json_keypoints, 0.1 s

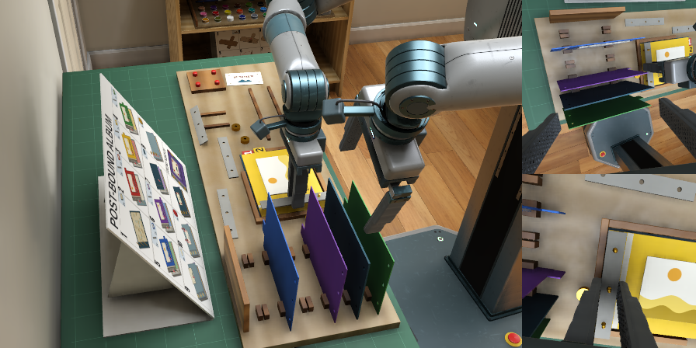R 582 90 60, -1 0 -100, -9 -100 1, 21. L 585 327 304, -3 -36 -93, -8 -93 36, 128. Base. Camera 959 926 924, -25 -71 -66, -95 31 3
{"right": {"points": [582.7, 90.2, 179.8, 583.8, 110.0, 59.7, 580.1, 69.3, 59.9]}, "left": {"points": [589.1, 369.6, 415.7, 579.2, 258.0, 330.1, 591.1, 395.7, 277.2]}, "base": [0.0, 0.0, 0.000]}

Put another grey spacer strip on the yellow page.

{"right": {"points": [582.4, 90.1, 163.7, 582.8, 99.7, 43.7, 581.0, 79.7, 43.7]}, "left": {"points": [589.2, 369.7, 415.6, 579.3, 258.2, 330.0, 591.2, 395.9, 277.1]}}
